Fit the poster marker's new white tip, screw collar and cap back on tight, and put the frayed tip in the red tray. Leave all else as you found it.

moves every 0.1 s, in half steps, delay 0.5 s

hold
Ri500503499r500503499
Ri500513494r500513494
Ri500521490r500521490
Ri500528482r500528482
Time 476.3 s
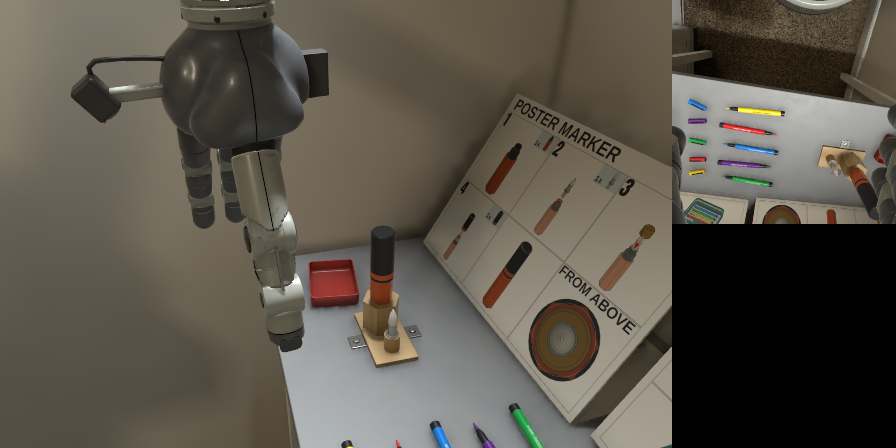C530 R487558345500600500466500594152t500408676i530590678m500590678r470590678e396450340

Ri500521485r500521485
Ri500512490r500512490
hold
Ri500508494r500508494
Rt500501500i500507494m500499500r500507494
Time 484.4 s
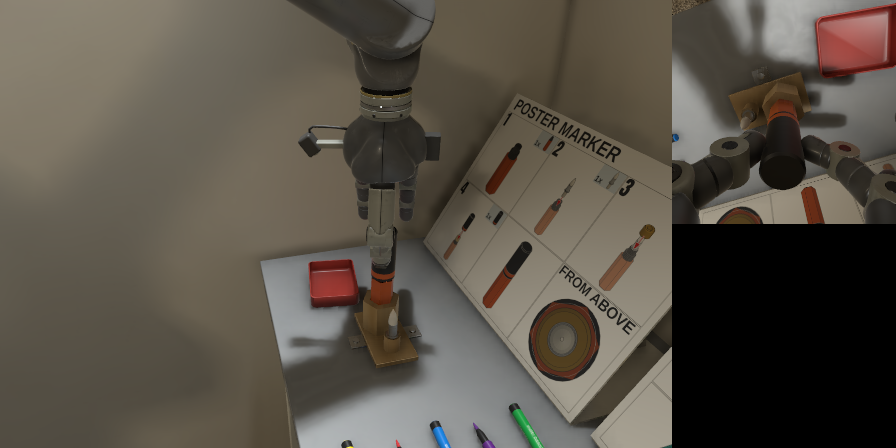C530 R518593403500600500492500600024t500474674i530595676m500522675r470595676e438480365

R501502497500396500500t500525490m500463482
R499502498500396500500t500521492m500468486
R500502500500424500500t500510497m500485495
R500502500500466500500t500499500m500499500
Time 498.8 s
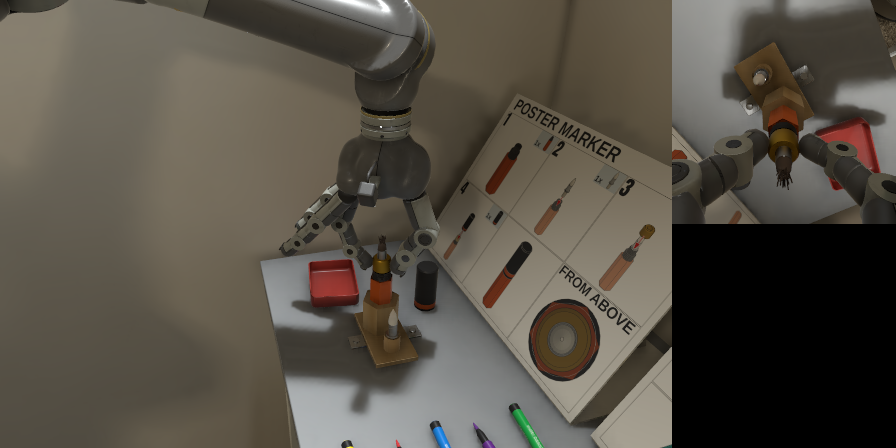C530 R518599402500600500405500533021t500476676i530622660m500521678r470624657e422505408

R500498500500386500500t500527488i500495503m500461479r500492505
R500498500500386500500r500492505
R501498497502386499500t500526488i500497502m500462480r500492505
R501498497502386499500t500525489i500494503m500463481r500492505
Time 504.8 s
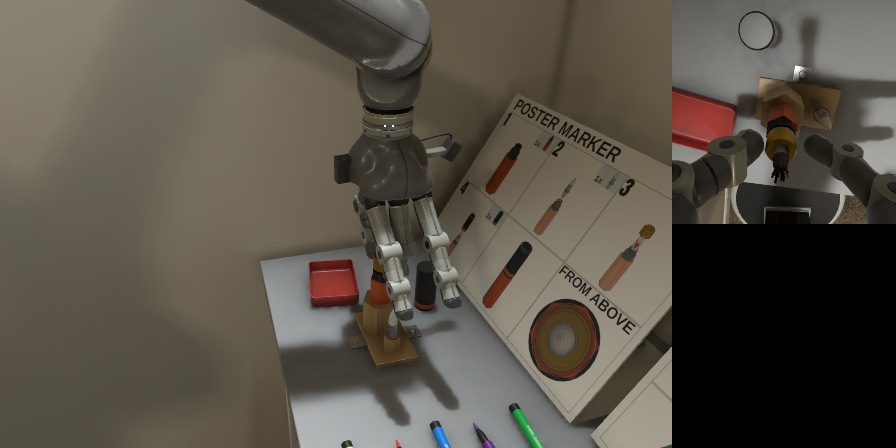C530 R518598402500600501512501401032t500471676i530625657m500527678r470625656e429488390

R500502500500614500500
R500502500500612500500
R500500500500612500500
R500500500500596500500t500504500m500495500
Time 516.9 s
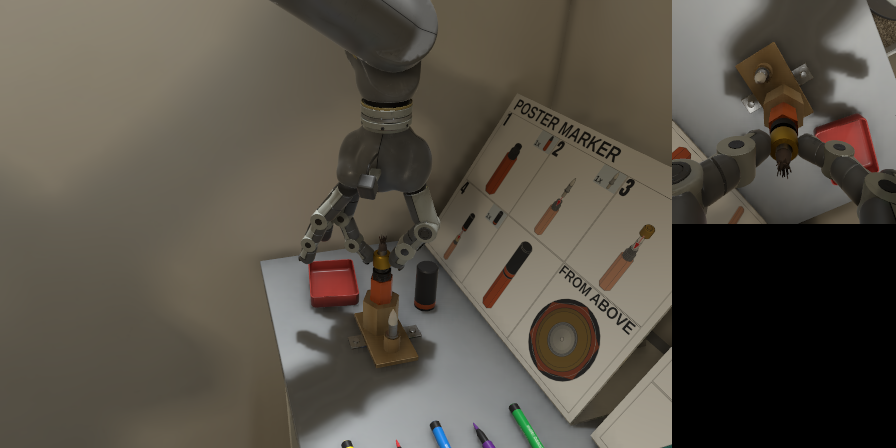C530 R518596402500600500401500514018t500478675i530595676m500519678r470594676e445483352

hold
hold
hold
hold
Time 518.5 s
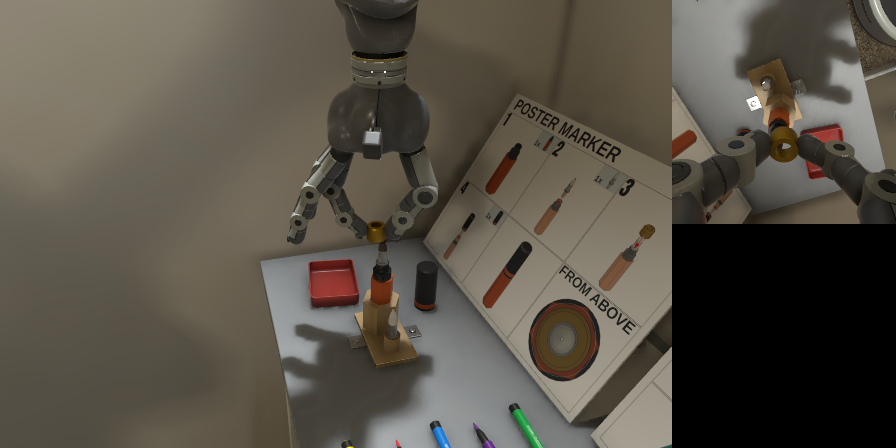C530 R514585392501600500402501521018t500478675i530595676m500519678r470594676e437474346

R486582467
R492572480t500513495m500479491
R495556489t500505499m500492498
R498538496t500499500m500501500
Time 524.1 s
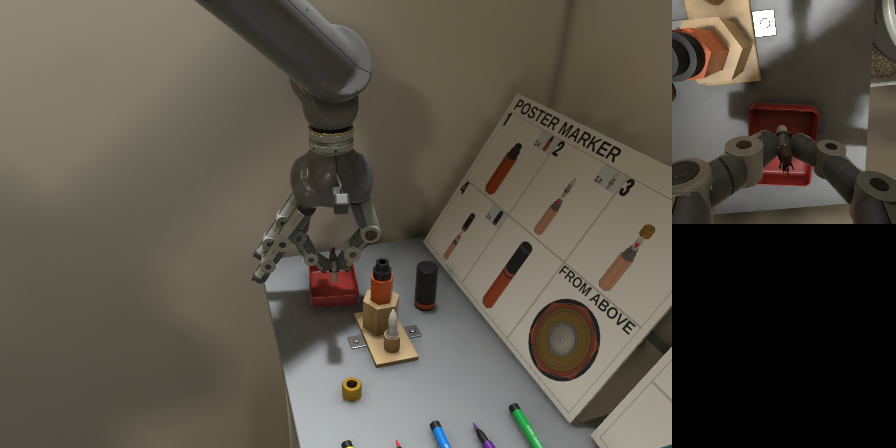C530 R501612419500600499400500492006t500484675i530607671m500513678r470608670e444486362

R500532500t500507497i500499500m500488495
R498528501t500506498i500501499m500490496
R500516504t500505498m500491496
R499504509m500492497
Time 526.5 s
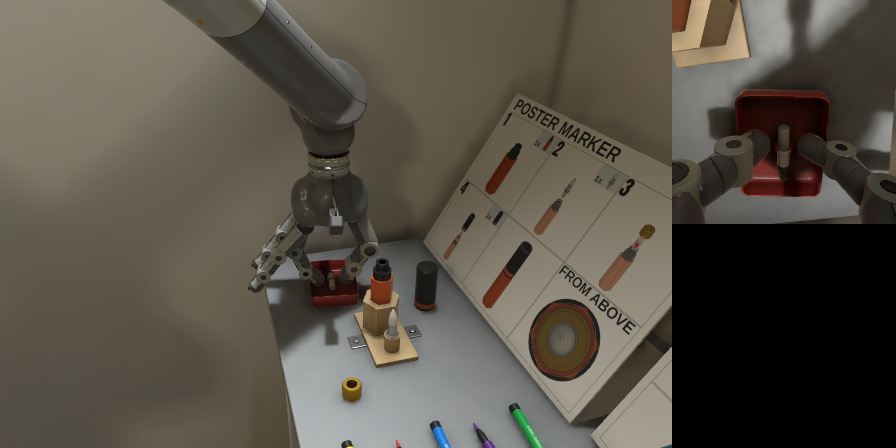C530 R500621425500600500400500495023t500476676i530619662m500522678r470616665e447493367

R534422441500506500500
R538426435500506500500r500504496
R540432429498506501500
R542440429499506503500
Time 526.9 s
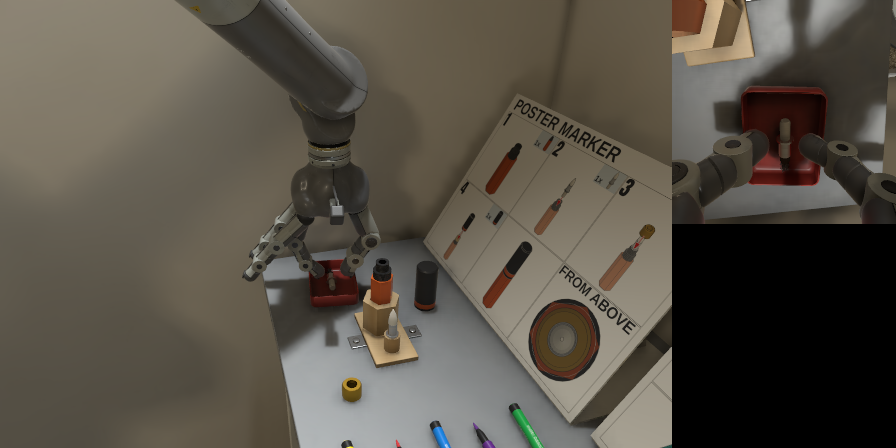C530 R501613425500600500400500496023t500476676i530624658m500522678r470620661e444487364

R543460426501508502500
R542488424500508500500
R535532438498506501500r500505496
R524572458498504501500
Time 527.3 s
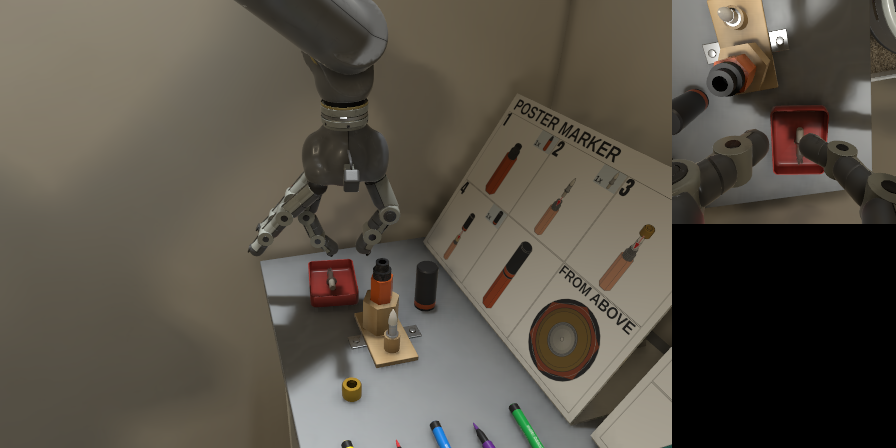C530 R508596411501600500400501500023t500476676i530624657m500522678r470620661e440479355

R514588477
R505586487r500501499
R502566495
R500546500
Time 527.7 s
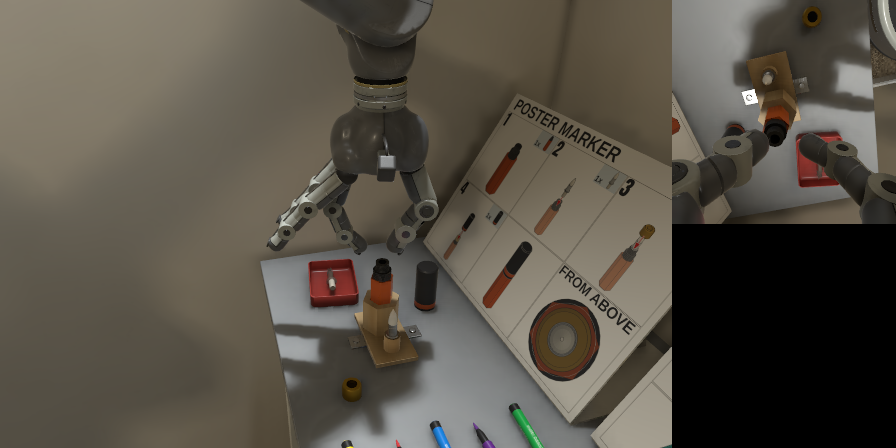C530 R518590395500600501400500506023t500476676i530624657m500522678r470621660e442480348

R500534500
R500532500
R500520500
hold
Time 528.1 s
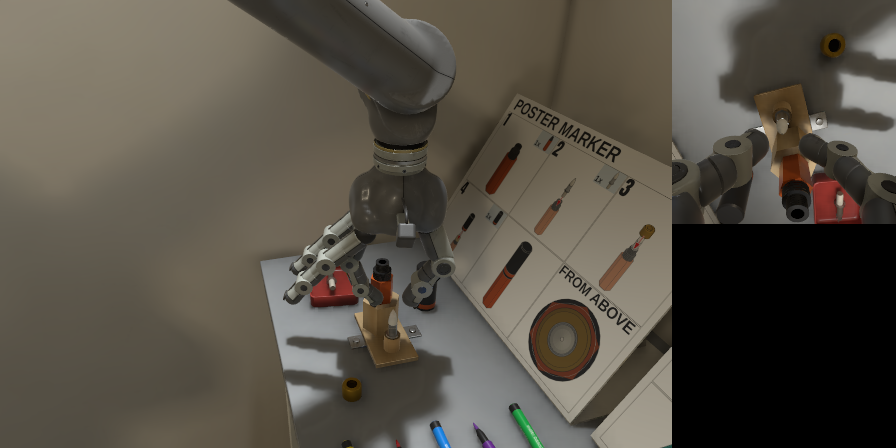C530 R520608390499600500400499507023t500476676i530624657m500522678r470625657e449488348

R498498501
hold
Rt500503500m500496500
Rt500505500m500494500
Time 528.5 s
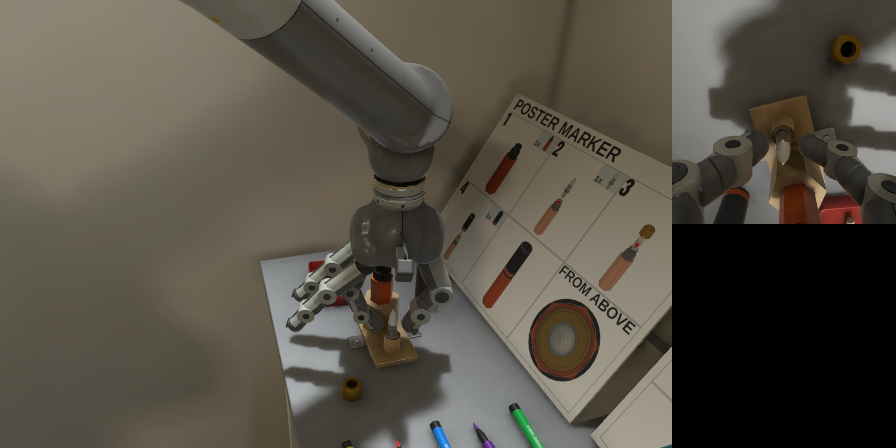C530 R521616390500600500400500507023t500476676i530624657m500522678r470625657e451491349

hold
Rt500505500m500494500
Rt500505500m500495500
Rt500505500
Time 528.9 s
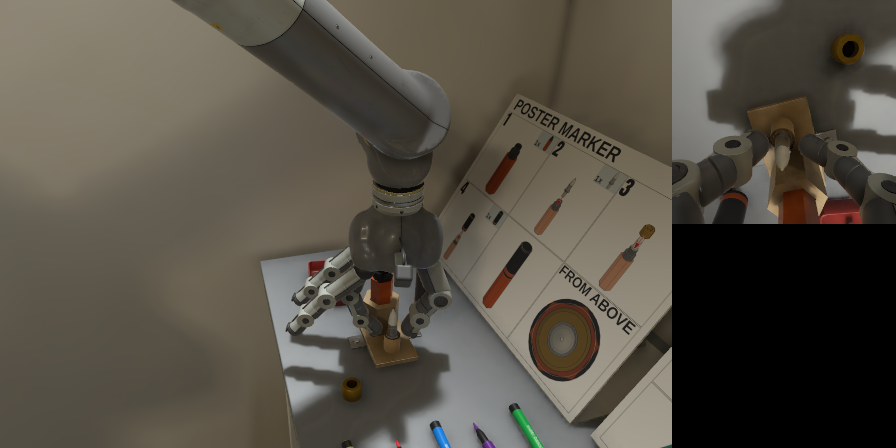C530 R521616390500600500400500507023t500476676i530624657m500522678r470625657e451491349

Rt500504499i500500501m500493497r500499501
Rt500511495i500496504m500480491r500495504
R500498500t500517491i500493506m500470484r500493506
R500480500t500515493i500493506m500474487r500493506
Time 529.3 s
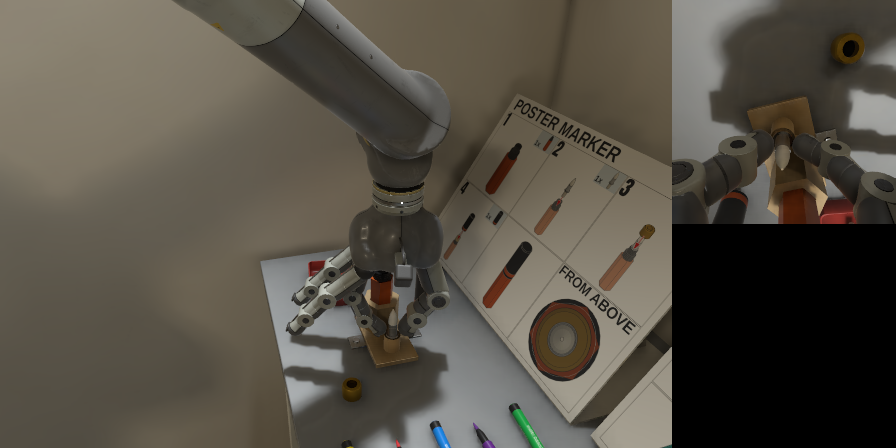C530 R521616390500600500400500507012t500481676i530624657m500516679r470625657e451491349

R500456500t500515494i500492506m500475488r500492506
R500432500t500516493i500492506m500473487r500492506
R500418504i500492506r500492506
R496410512i500492505r500492505
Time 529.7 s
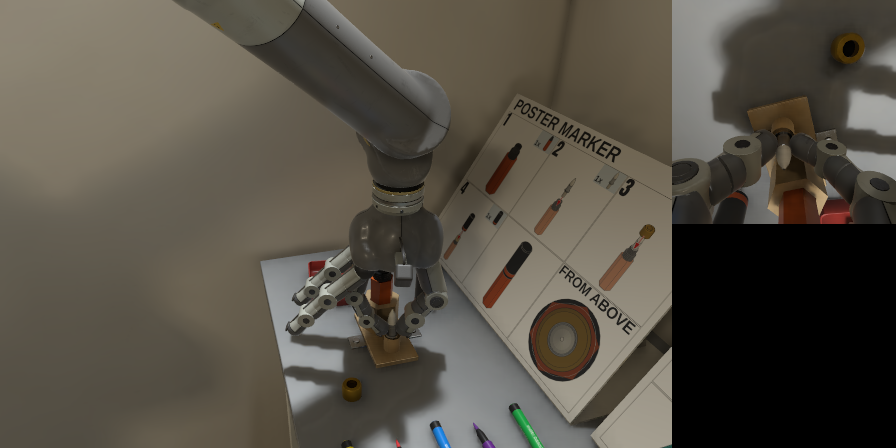C530 R521616390500600500400500507007t500483675i530623659m500513678r470622659e451491349

R495406524i500492505r500492505
R490420539i500492505m500474487r500493504
R488442548i500492505r500492504
R490482543
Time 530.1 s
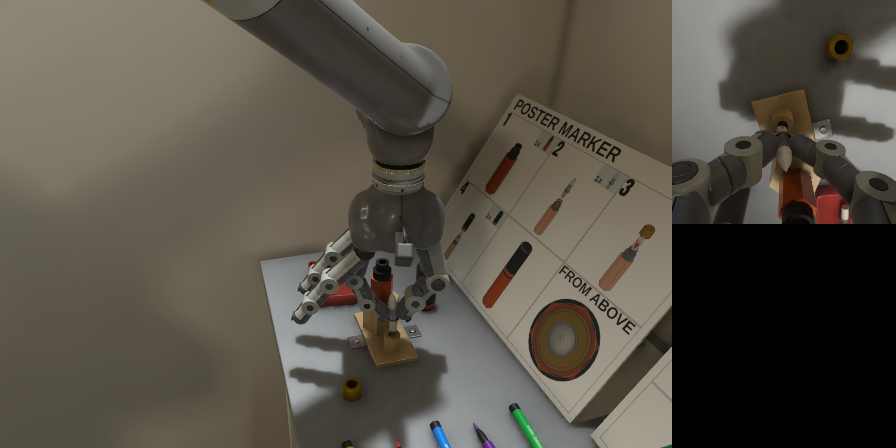C530 R521605391500600500400500507006t500484675i530613666m500513678r470613666e446484348

R495516530r500494503
R497522514r500494503
hold
hold
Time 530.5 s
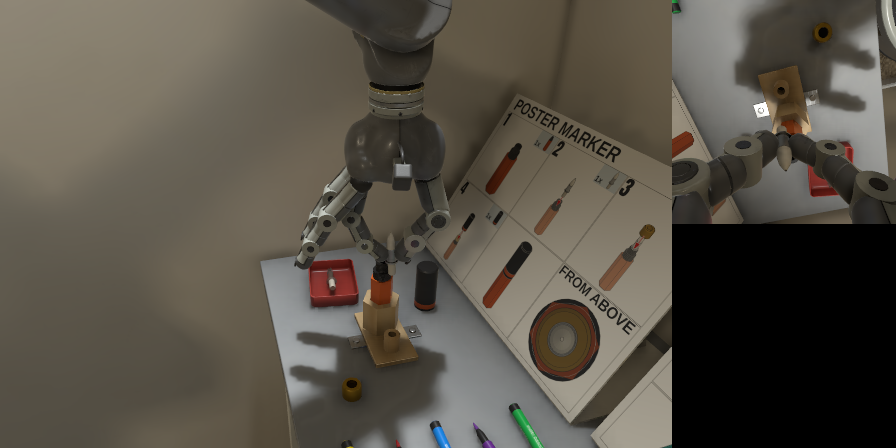C530 R519586397500600500400500507006t500484675i530604672m500513678r470605672e441478350

hold
R503510501500500506500
R502516499503500512500
R502518499501500508500
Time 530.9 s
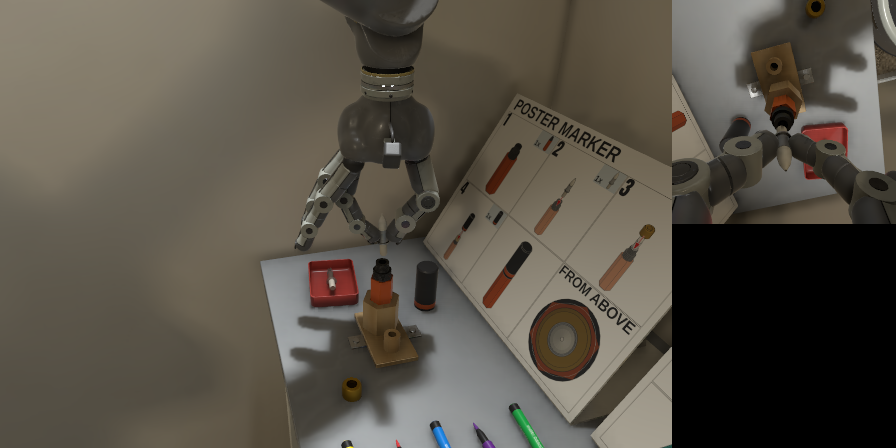C530 R518588402500600500400500507006t500484675i530600675m500513678r470597675e442480353

R502516499
R500518500
R500520500
R500520500
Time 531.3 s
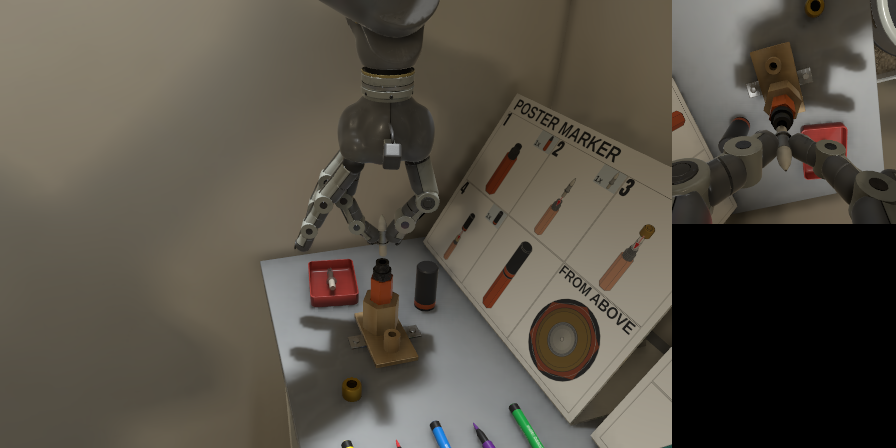C530 R518589403497600500400497507006t500484675i530600675m500513678r470595676e444483353

R500516500
hold
R500502500
hold
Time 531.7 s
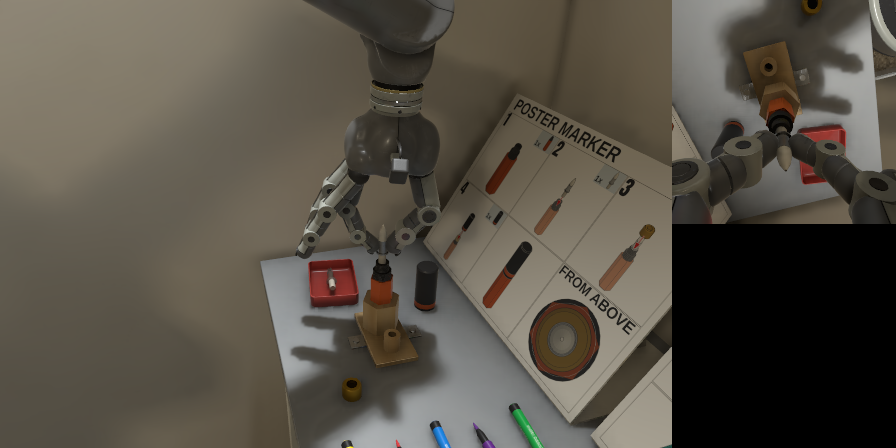C530 R518593402494600500400494507006t500484675i530600675m500513678r470595676e446485353

hold
Rt500508497m500486494
Rt500501500m500499500
Rt500498500m500501500
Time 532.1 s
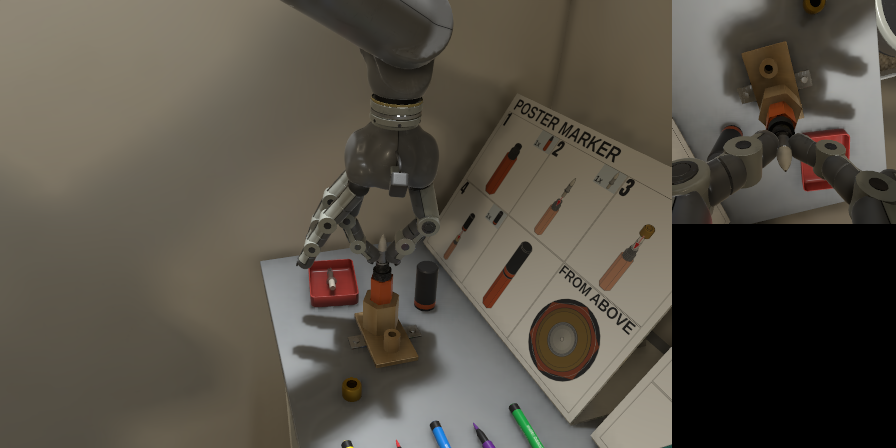C530 R518595402495600500400495507006t500484675i530600675m500513678r470595676e446486353

Rt500497500m500502500
Rt500496500m500503500
Rt500495500i500507496m500506500r500508496
Rt500495500i500514491r500517491
Rt500497501i500519487r500520488
Ri500517487r500519487
Ri500512490r500512491
R498492494499506498500i500508494r500510492
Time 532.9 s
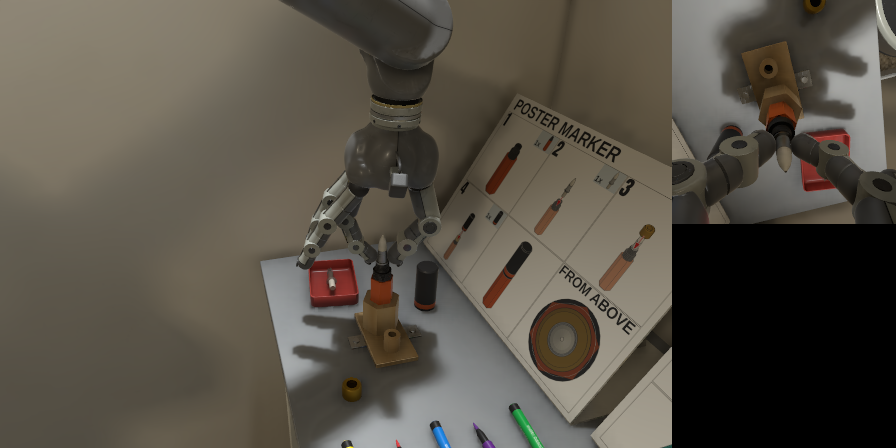C530 R518596403495600500400495507014t500480675i530600674m500517678r470596676e446486353

R495480489500516496500
R488490470500520494500t500493500m500507500
R479518444499518492500r500502498
R471544425498512496500
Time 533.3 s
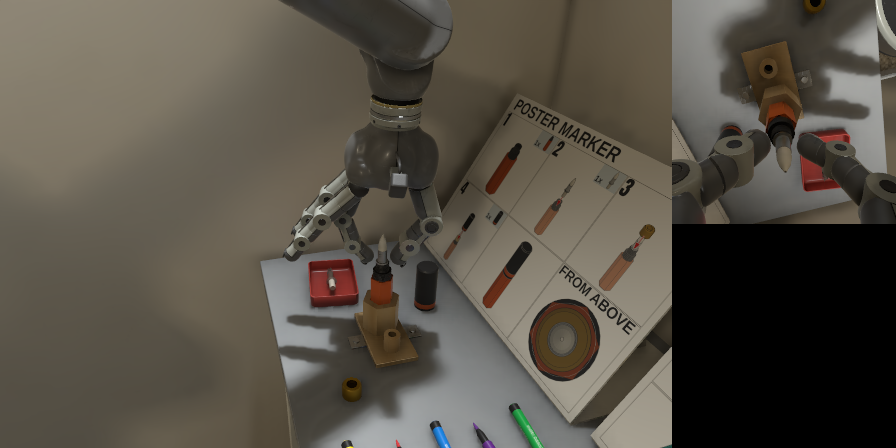C530 R518596403495600500400495507021t500477676i530620661m500521678r470618662e446486353

R469554420499506498500m500503500
R470560422
R470562423
R476558436
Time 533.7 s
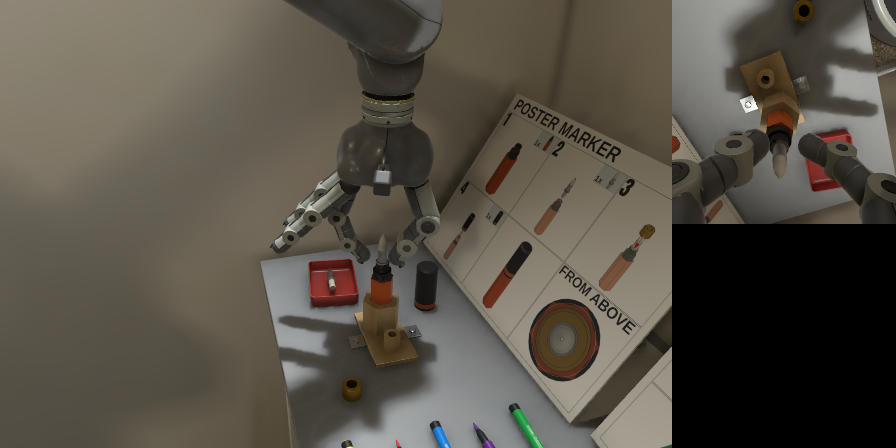C530 R515595396499600500402499520029t500473676i530624657m500525678r470624658e442479350

R484550457
R491536478
R496516491
hold
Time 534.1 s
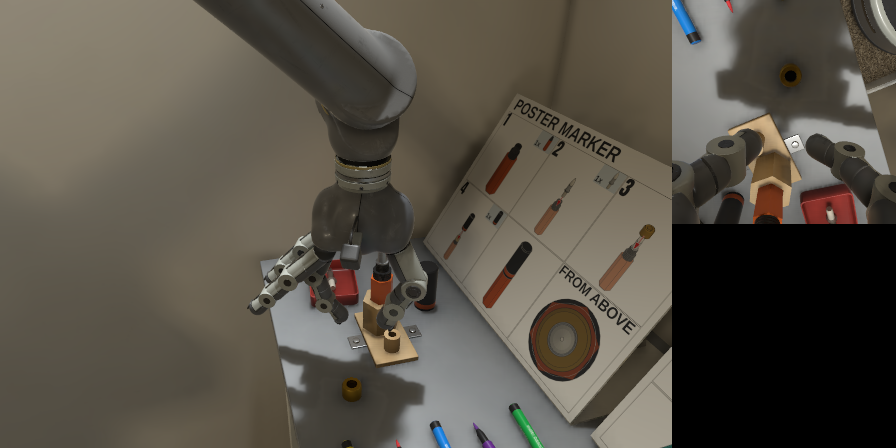C530 R509608378500600500403500522035t500470676i530624657m500528678r470625657e441477342

hold
hold
R500520500
R500538500
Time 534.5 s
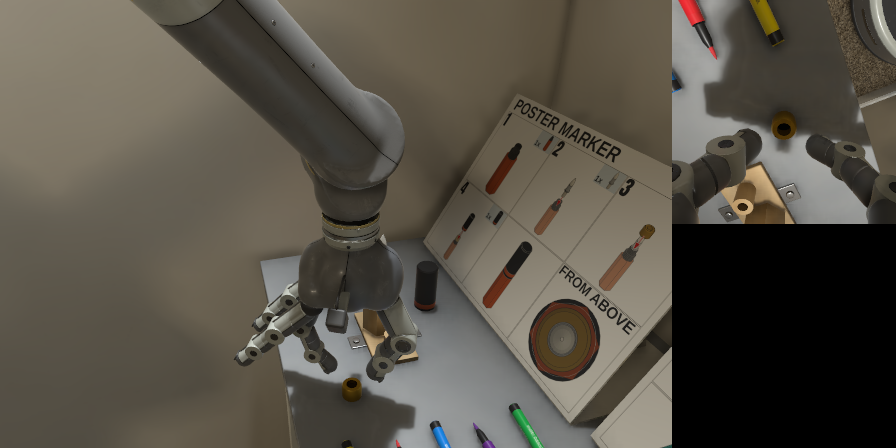C530 R506616372500600500402500522035t500470676i530624657m500528678r470625657e443479339

R500540500
R500530500t500505500m500495500
R500514500500504500500t500506500m500494500
R500504500500506500500
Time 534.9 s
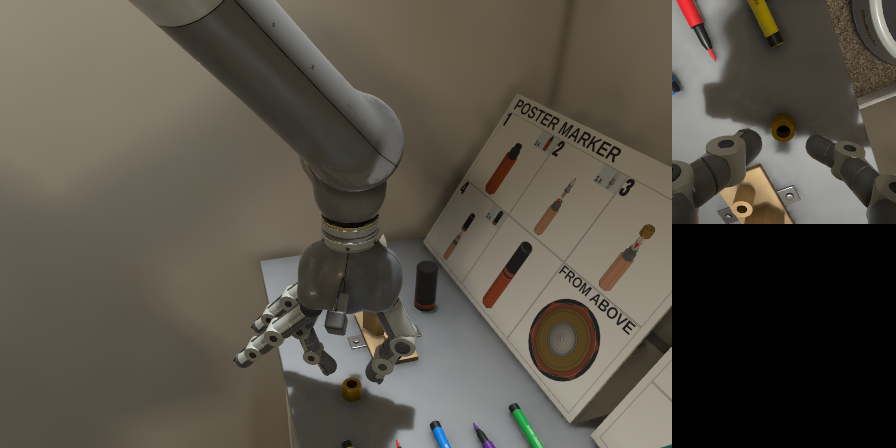C530 R506618372500600500403500522035t500470676i530624657m500528678r470625657e443480339

Rt500506500m500494500
Rt500506500m500495500
Rt500512496i500498501m500482494r500497503
Rt500521491i500494505m500468485r500493506
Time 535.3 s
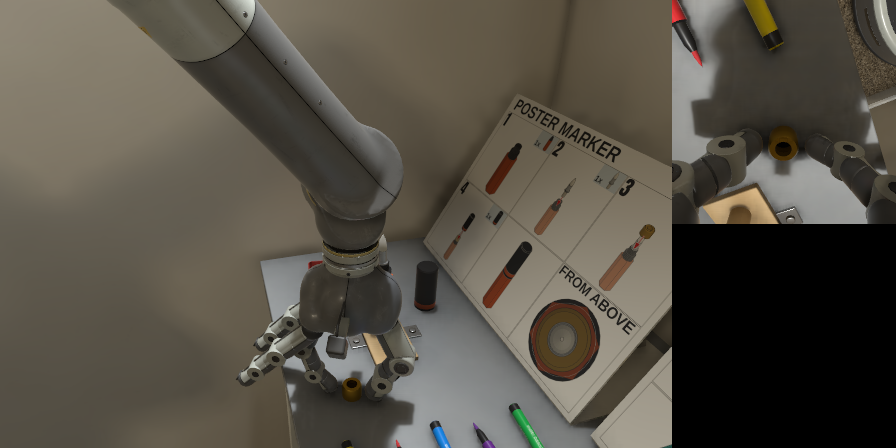C530 R507624372500600500403500523032t500471676i530624657m500526678r470625657e446483340

R498498501t500519492i500493506m500472487
R498470501500492500500t500517493i500492506m500474488r500492506e485482500
R501436502500484500500t500516494i500492506m500475489r500492506e472466494
R501410508500476500500i500492506r500492506e465460489
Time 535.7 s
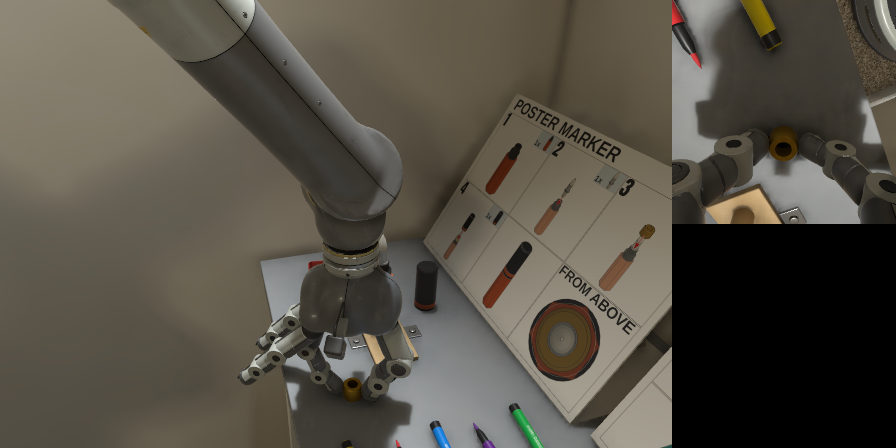C530 R507624372500600500403500525020t500477676i530624658m500520679r470624657e446483340

R507402517501468502500i500492505r500492505e465460489
R511402528501468502500t500515494i500492505r500492505
R517408541500474500500i500492505m500476490r500492505
R521418556498482501500i500492505r500492505
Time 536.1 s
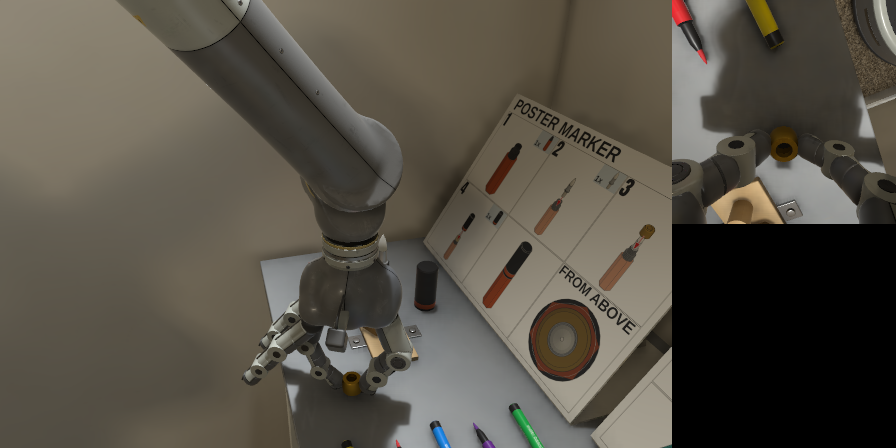C530 R507617372501600500402501519018t500478675i530615665m500519678r470615664e443480340

R526426569499490503500i500492504r500492504
R530440577501496502500
R531452580
R525474572t500515495i500496501r500496502
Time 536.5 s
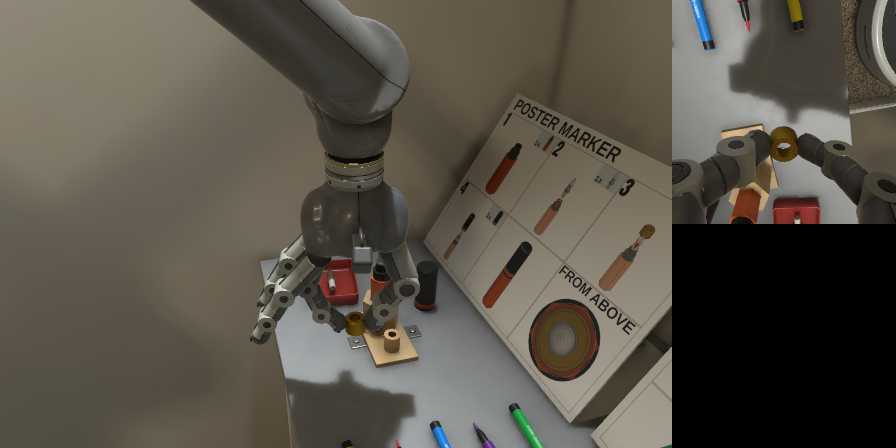C530 R509596378501600500400501496018t500478675i530606671m500519678r470606671e436472339

R520498559
R513526531
R506546508
R500546500m500477490
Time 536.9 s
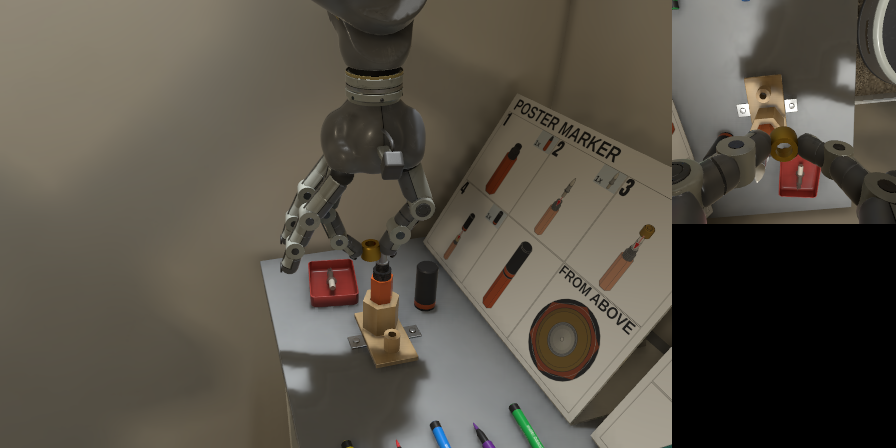C530 R515582394500600500400500492018t500478675i530598675m500519678r470598675e438474346

R500532500t500514495
R500516500m500478491
hold
hold
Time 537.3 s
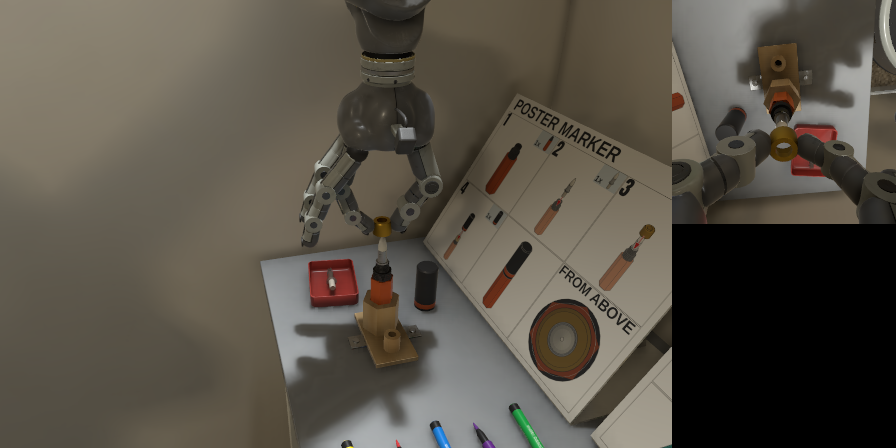C530 R518586402499600500400499492018t500478676i530594676m500519678r470595676e442480351

hold
R500504500t500513495m500479491
R501510502
R501514502
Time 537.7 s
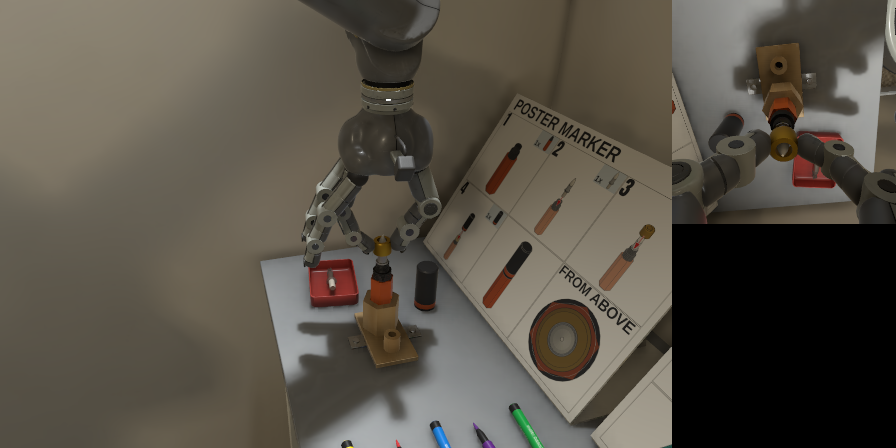C530 R518591402500600500400500492018t500478676i530594676m500519678r470595677e443482351

R500514500m500478491
R499510498
hold
hold
hold
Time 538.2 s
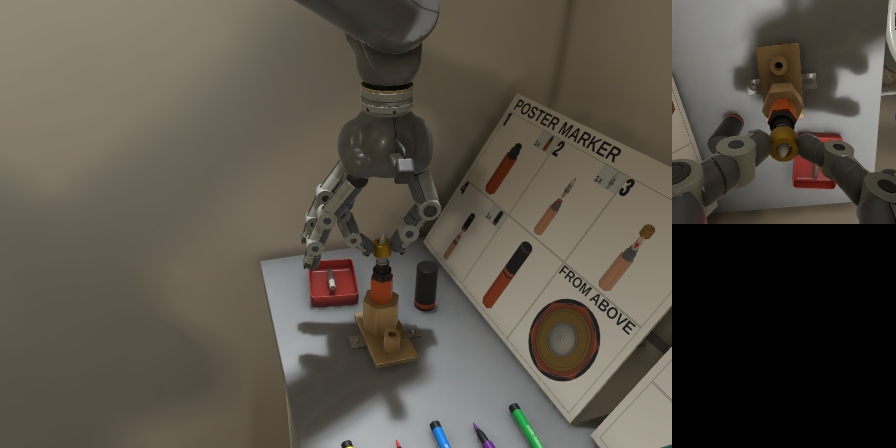C530 R518592403500600500400500492018t500478676i530594676m500519678r470595677e444482352

R502502499
R502508499
R502510499
R500510500500506500500
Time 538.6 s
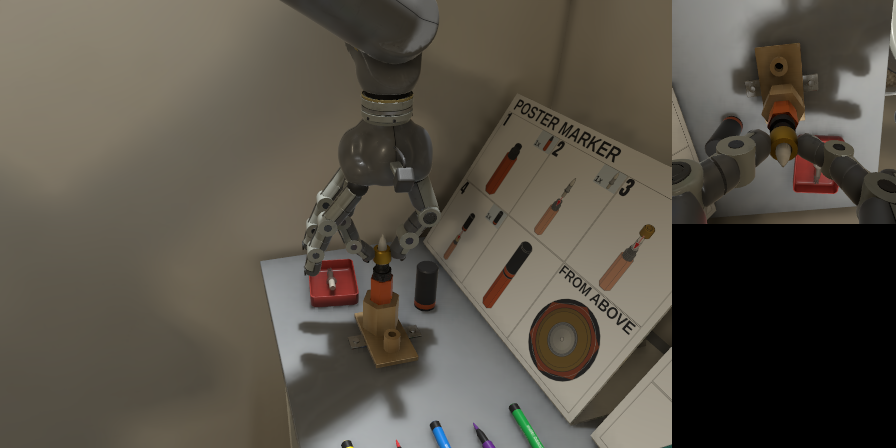C530 R518594402500600500400500492018t500478676i530594676m500519678r470595677e444483352

R500506500499544498500
R500502500499584498500
R500500500500600500500
R500500500500604500500
R500500500500604500500
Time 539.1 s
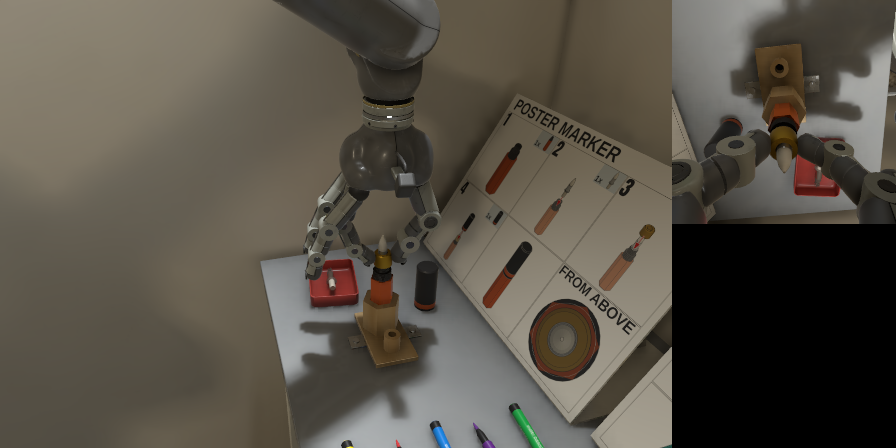C530 R518596402500600500400500494018t500478676i530594676m500519678r470595677e445484352

R501502502500604500500
R503500501500604500500
R502500499500606500500
R502502499500606500500
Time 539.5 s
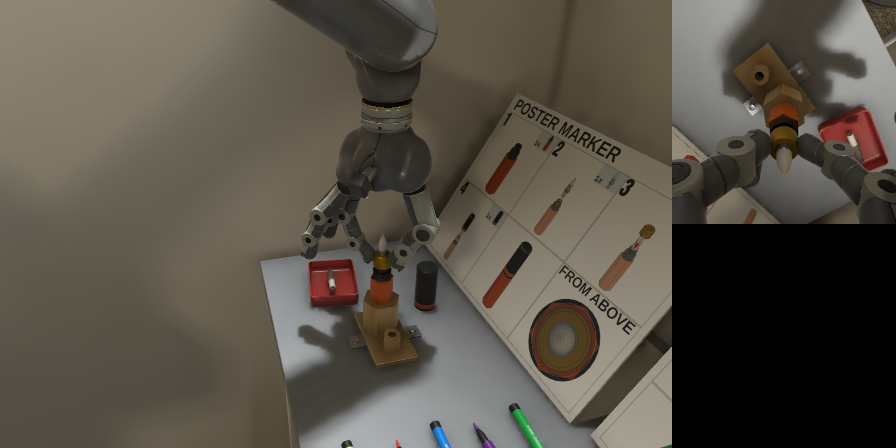C530 R518596403500600500415500552018t500478676i530594676m500519678r470595677e443483355

R502500499500608500500
R502500499498608501500
R502502499498608501500
R500502500500608500500
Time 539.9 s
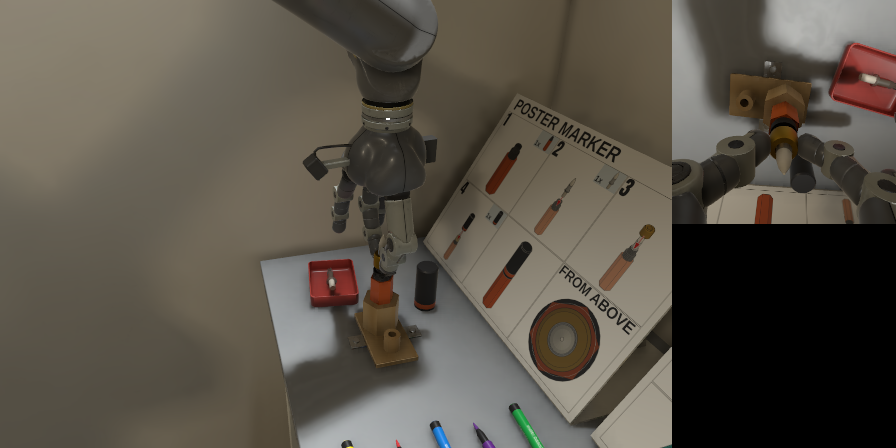C530 R518596403500600500490500599018t500478676i530594676m500519678r470595677e440482362

R499502498500608500500
R499502498500608500500
R499502498500608500500e483506537
R499502498500608500500
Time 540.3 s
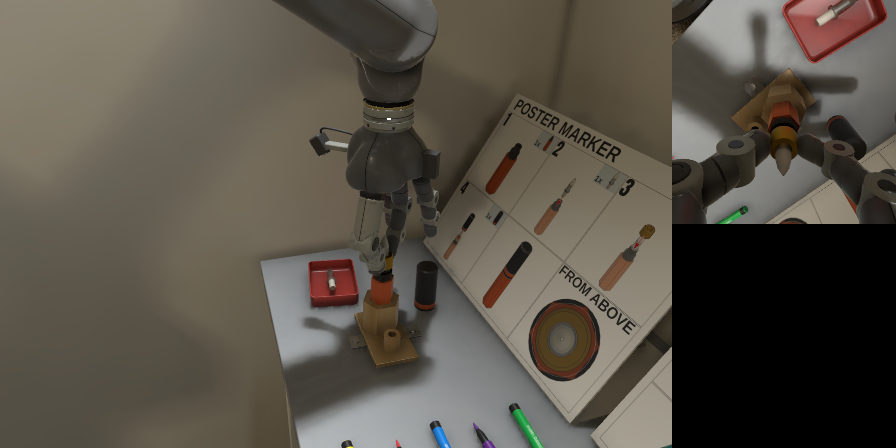C530 R518596403500600500567500574018t500478676i530594676m500519678r470595677e438482369

R500502500500606500500
R499502498500606500500
R499502498500610500500
R499502498500612500500
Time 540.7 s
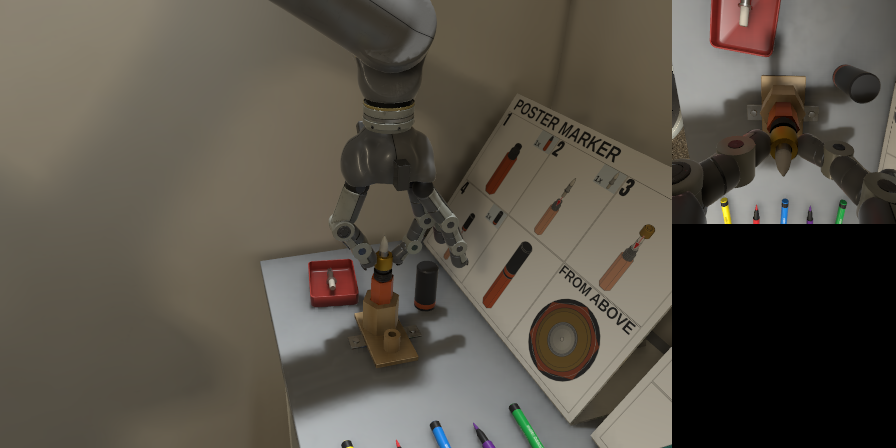C530 R518597403500600500599500510018t500478676i530594676m500519678r470595677e435482373

R497502499498612501500
R497502499498614501500
R500502500500614500500
R498502501500614500500
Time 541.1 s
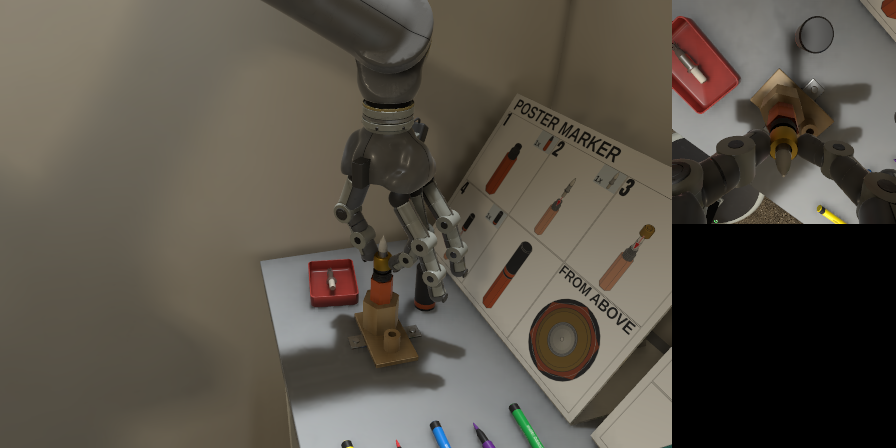C530 R518597402500600500566500425018t500478676i530594676m500519678r470595677e431485383

R498502501500614500500
R498502501500614500500
R498502501500612500500
R500502500498612501500t500512496m500481492
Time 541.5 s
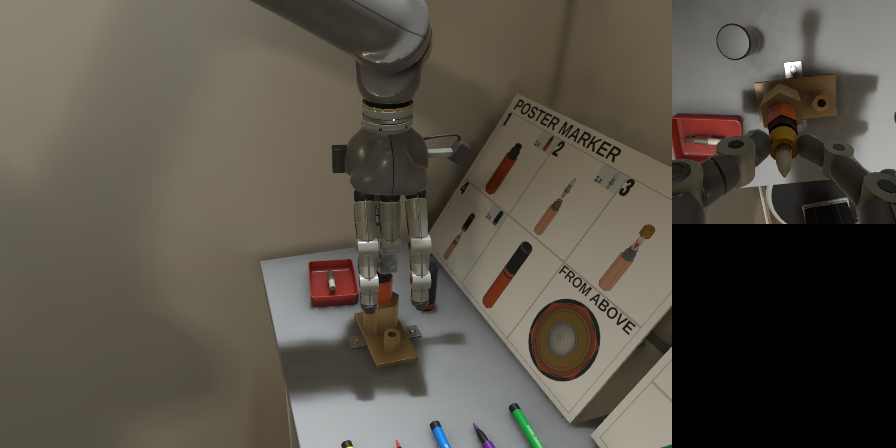C530 R518597402500600500485500401018t500478676i530594676m500519678r470595677e428488391

R500502500498612501500t500505498m500492497
R500502500500610500500t500499500m500501500
R500502500500578500500t500498500m500502500
R498502501500534500500t500497500m500503500
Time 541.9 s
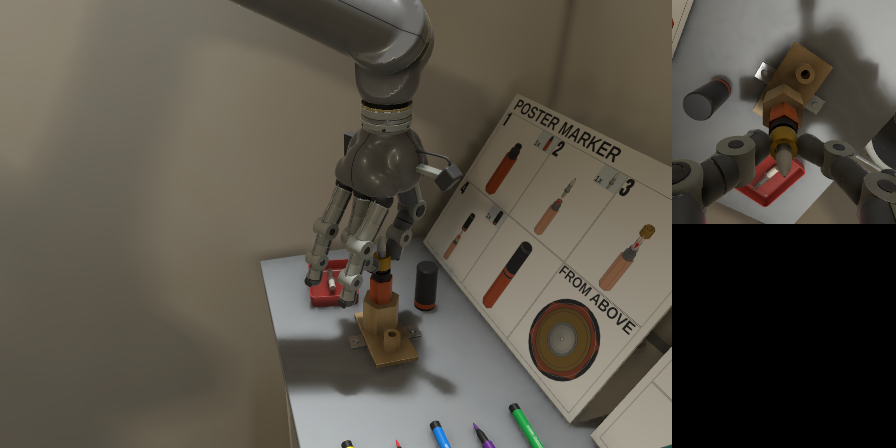C530 R518597402500600500414500449018t500478676i530594676m500519678r470595677e425494399

R500500500500506500500t500496500m500503500
R500500500500492500500t500494500i500512494m500506500r500512493
R500500500500454500500i500517491m500504500r500517491
R499500498500412500500t500498500i500521488m500503500r500521487
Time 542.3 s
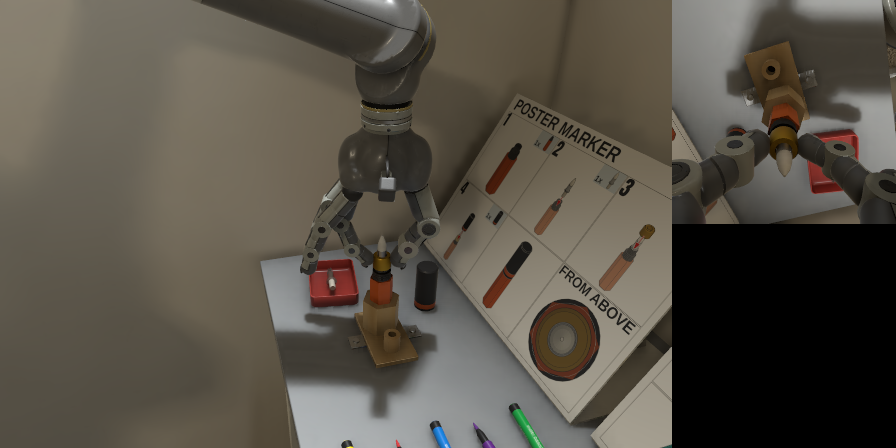C530 R518597403500600500403500522022t500476676i530594676m500521678r470595677e423501406

R500498496500392500500i500515490r500516489
R501500497500386500500i500512491r500513490
R500500500500386500500i500509493r500509493
R500500500500388500500r500506495
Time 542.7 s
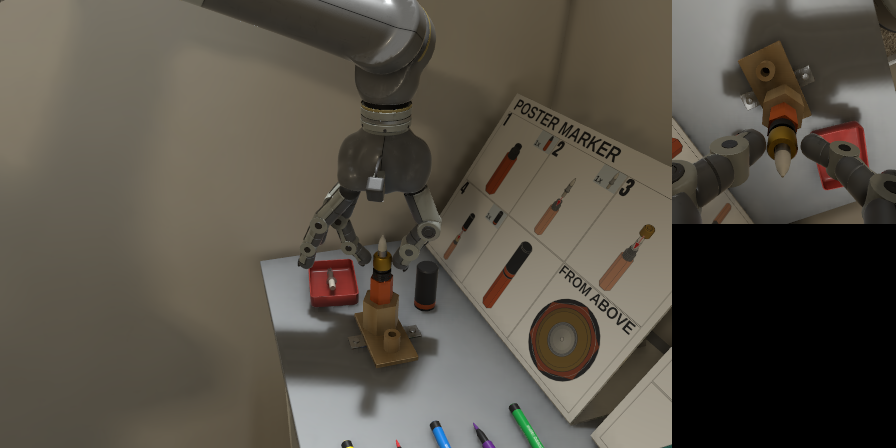C530 R518597403500600500401500511031t500471676i530603672m500526678r470603672e423500405

R500498500500388500500i500504497
R502500499502388499500i500502498
R502500499502388499500r500501499
R500500500500388500500e513484469
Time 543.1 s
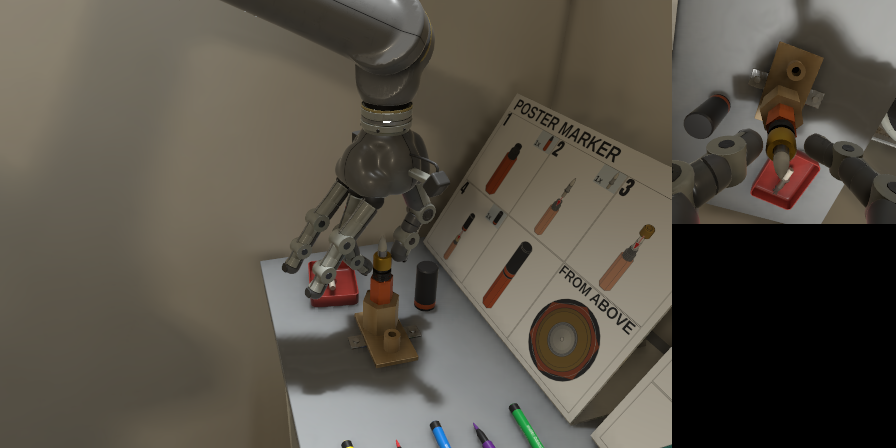C530 R518597402500600500427500432033t500471676i530620660m500527678r470622660e426493397

R500498500500388500500
R500500500500386500500
R502500499500388500500
R500500500501388502500
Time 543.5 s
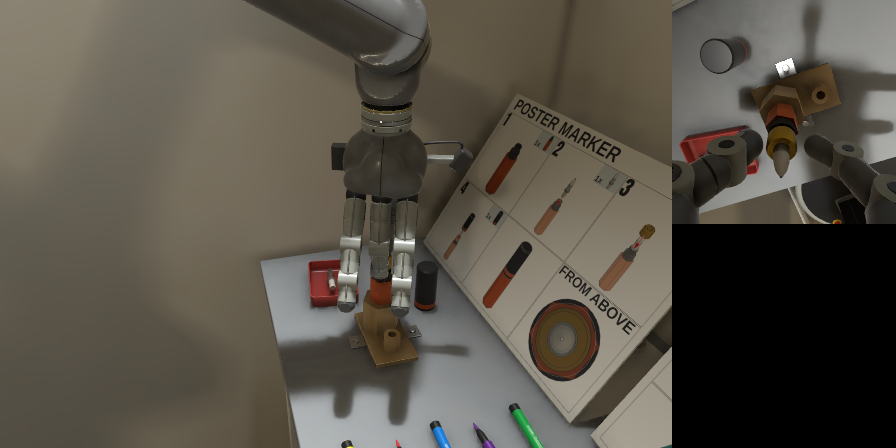C530 R518597402500600500495500400033t500471676i530624657m500527678r470624657e428488391

R499500503501390502500
R500500500500392500500
R500500500500392500500
R500500500500394500500
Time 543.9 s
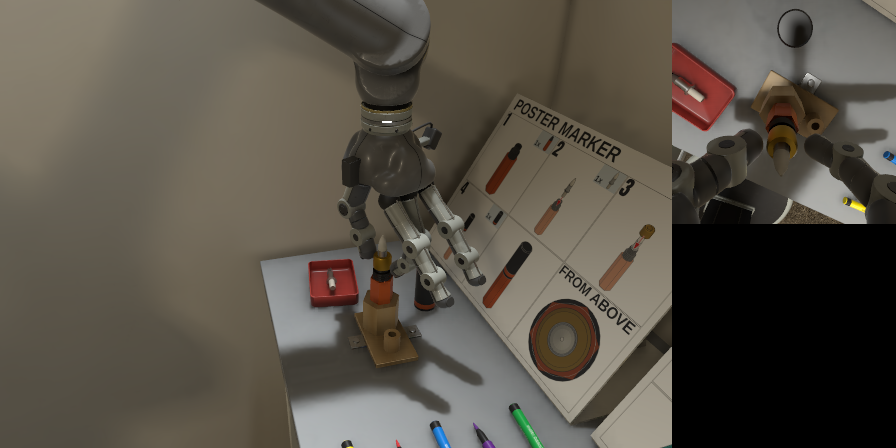C530 R518597402501600500580499441033t500471676i530624657m500527678r470624657e432484381

R500500500500394500500
R498500501500392500500
R500500500500394500500
R500500500500394500500
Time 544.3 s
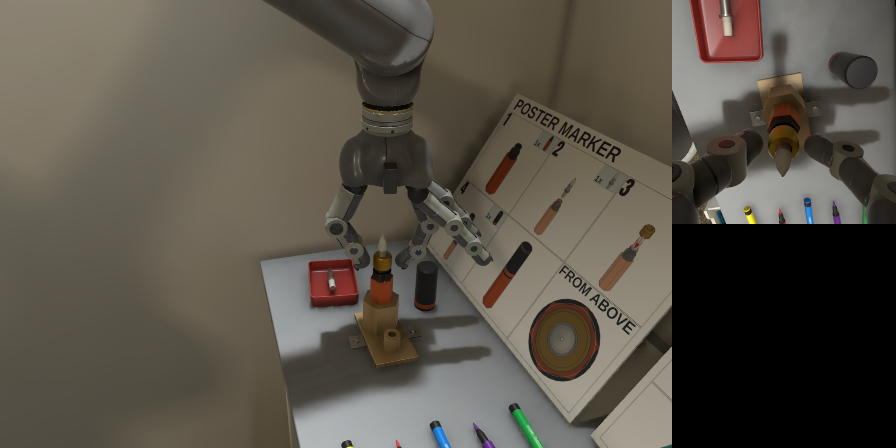C530 R518597403500600500598500522033t500471676i530624657m500527678r470624657e435482374

R500500500500392500500
R498500501500394500500
R498500501500394500500
R499500498500392500500
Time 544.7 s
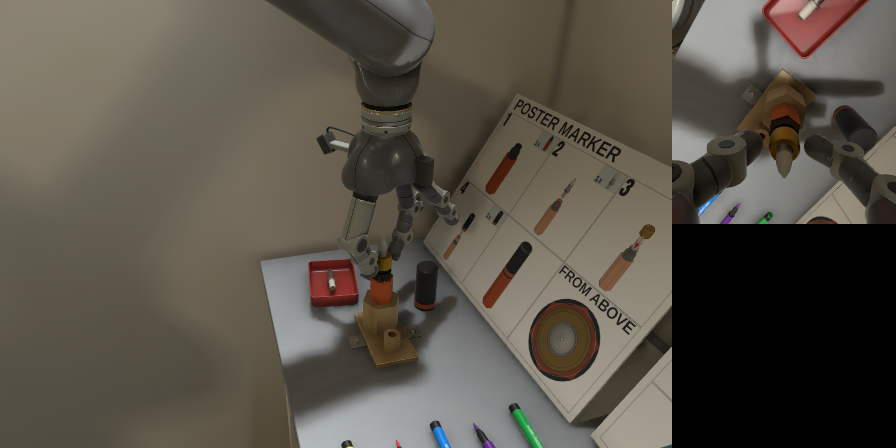C530 R518597403500600500550500587033t500471676i530624657m500527678r470624657e438482367

R499502498498392501500e511506480
R499502498498396501500
R500500500501398502500
R499500498501398502500
